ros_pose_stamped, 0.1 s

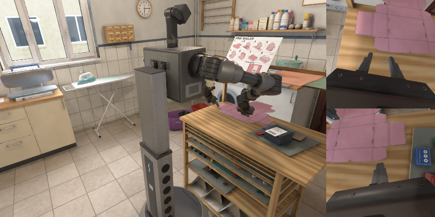R 635 -157 940, 63 11 -77, 18 -98 0, 0. L 635 154 938, 63 -11 -77, -18 -98 0, 45. Base. Camera -638 -894 1609, 51 76 -40, 82 -58 -6
right_pose: {position: {x: 0.6350, y: -0.1575, z: 0.9404}, orientation: {x: -0.936, y: -0.085, z: -0.340, w: 0.029}}
right_gripper: {position: 0.0000}
left_pose: {position: {x: 0.6351, y: 0.1542, z: 0.9379}, orientation: {x: 0.937, y: -0.086, z: 0.338, w: 0.030}}
left_gripper: {position: 0.0454}
base: {forward: 0.0000, left: 0.0000, turn_left: 0.000}

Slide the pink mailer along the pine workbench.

right_pose: {position: {x: 0.6827, y: -0.1511, z: 0.9231}, orientation: {x: -0.936, y: -0.046, z: -0.349, w: 0.018}}
left_pose: {position: {x: 0.6828, y: 0.1467, z: 0.9212}, orientation: {x: 0.937, y: -0.050, z: 0.346, w: 0.017}}
left_gripper: {position: 0.0186}
base: {forward: 0.0001, left: 0.0000, turn_left: 0.000}
